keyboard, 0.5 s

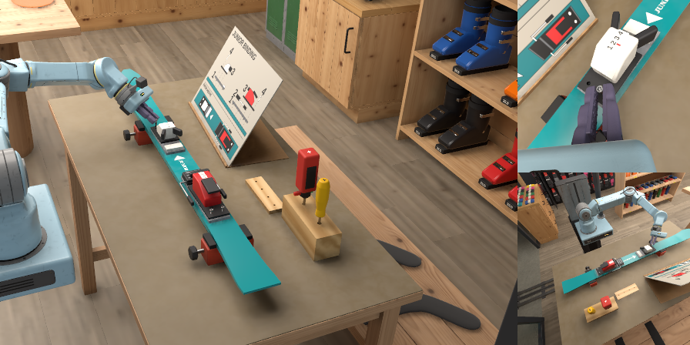R -264 957 1732, 77 57 -29, -36 0 -93, 8. Base. Camera 1069, 3 55 84, 100 -5 0

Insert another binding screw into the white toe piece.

> d1 f9 x8
